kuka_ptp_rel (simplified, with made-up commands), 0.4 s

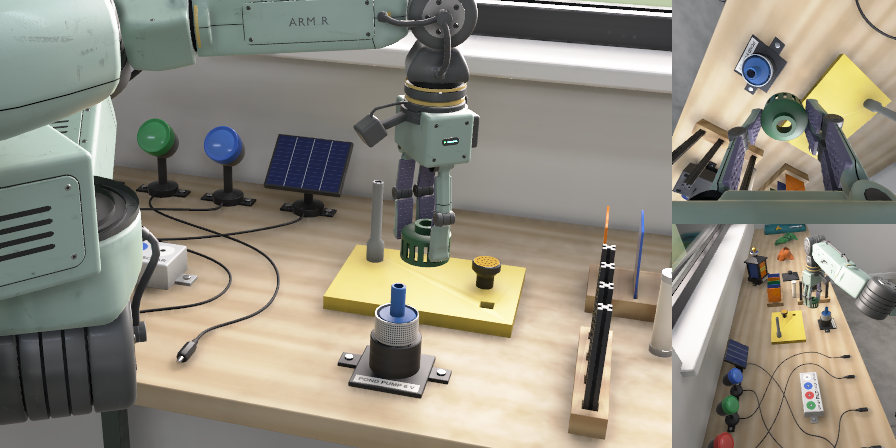R joints -69 112 80 103 -112 -94 -20, 687 110 141, 1 1 -100, 28 96 1, 53. Torso joints 572. Base. Camera 16 -612 576, 55 73 -40, 80 -60 2

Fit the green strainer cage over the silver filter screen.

PTP_REL {A1 -4.27, A2 -2.90, A3 -5.47, A4 11.04, A5 -0.13, A6 -1.48, A7 -7.72}
GRIP(47.5)
